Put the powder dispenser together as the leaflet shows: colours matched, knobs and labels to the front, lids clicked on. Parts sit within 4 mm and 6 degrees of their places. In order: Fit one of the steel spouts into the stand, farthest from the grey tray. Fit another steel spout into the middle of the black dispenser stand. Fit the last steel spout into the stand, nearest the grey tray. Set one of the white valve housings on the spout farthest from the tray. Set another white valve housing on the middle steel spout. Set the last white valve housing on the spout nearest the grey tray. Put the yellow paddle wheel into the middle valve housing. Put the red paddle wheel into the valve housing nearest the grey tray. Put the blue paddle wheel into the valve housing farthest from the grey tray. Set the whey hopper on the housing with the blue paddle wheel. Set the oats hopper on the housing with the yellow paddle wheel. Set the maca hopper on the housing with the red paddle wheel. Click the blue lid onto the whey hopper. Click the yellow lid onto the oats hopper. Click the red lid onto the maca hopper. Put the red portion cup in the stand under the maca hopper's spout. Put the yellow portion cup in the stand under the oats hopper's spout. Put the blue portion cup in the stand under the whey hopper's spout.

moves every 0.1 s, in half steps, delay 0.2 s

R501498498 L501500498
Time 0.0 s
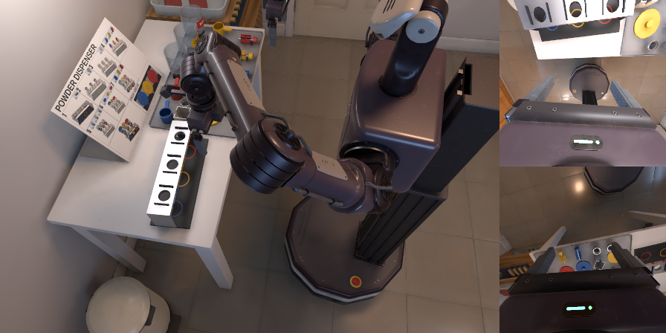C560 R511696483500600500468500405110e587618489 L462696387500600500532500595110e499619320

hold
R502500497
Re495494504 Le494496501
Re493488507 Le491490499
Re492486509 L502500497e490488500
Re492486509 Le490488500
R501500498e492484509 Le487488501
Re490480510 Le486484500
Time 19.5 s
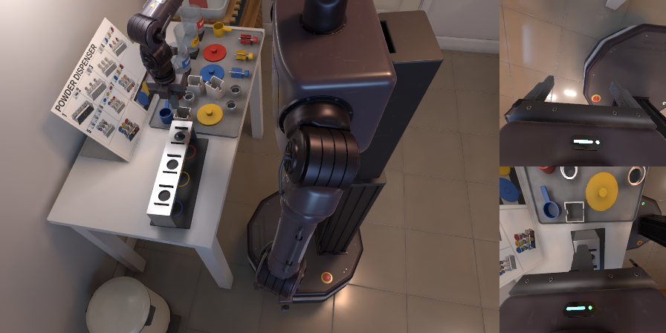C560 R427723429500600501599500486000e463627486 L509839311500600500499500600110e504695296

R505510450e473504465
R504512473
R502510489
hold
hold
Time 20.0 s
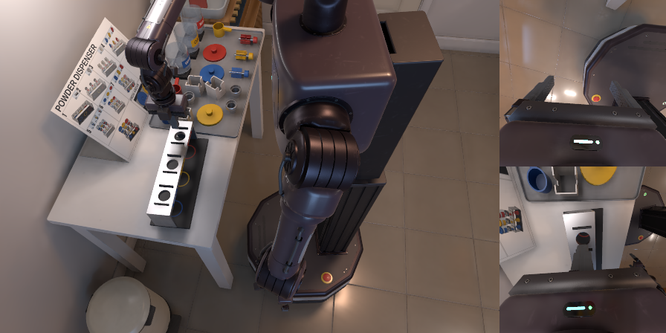C560 R427726417500600500599500487000e457629478 L509839311500600500499500600110e504695296

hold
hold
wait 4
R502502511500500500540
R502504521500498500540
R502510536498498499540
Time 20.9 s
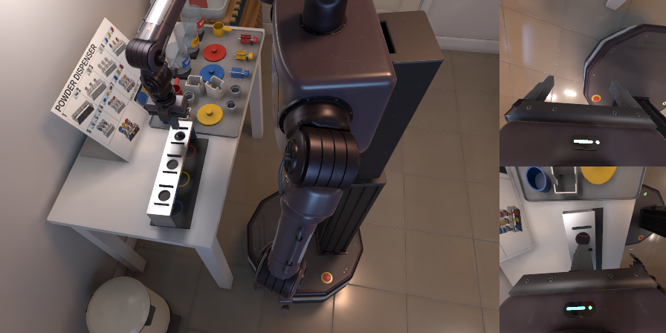C560 R427727417500600500599500487000e457629479 L509839311500600500499500600110e504695296

R501516552498496499540
R502520572500494500540
R502524586500494500539
R501528593500494500500e541500543
R501530598500492500500e540500537
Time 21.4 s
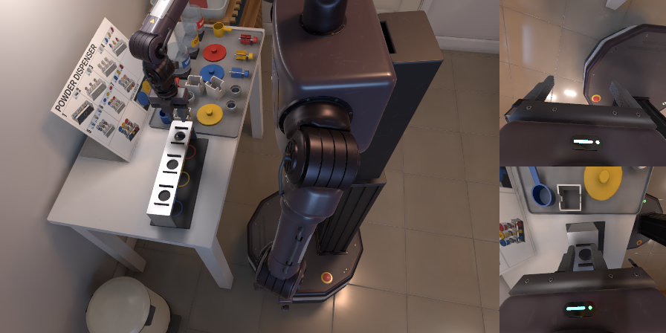C560 R427731432500600500600500491045e465630489 L509839311500600500499500600110e504695296

R501530598500492500500e541502536
R502530596500494500500
R500530592501494503500
R502532586502494501500
R502530572500494500500
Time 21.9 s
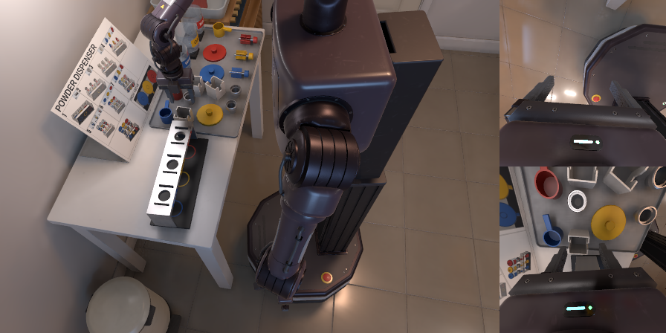C560 R427740459501600499600499498062e477631498 L509839311500600500499500600110e504695295

R501526552500496500500
R500520532502498501500
R503514514502498501500
R502506504
hold
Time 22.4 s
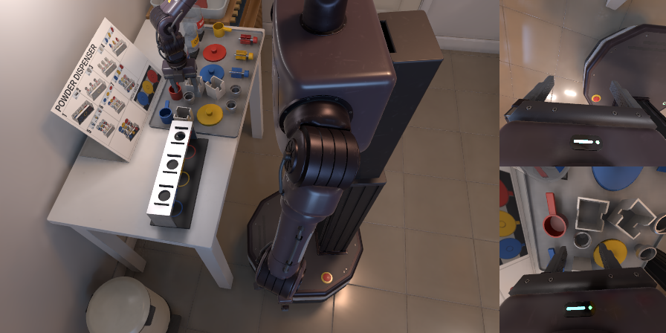C560 R427748474501600500600499502062e480633500 L509839311500600500499500600110e504695295

R503498499
hold
R501500498
R501506498
R502514497
R502528497
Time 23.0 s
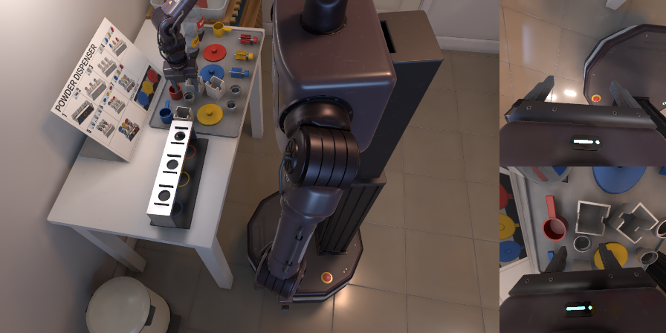C560 R427749475500600500600500502062e480633500 L509839311500600500499500600110e504695295

R501536498
R502530497e486510488
R501518498e487504491
R501508498
hold
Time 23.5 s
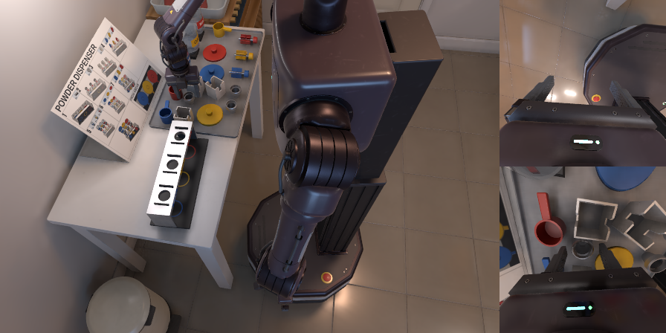C560 R427757474500600500600500502062e476636497 L509839312500600500499500600110e504695295

hold
R503498499500500500460
R503498499500500500460
R503498499500500500460
R501498498
R501498498499500502460
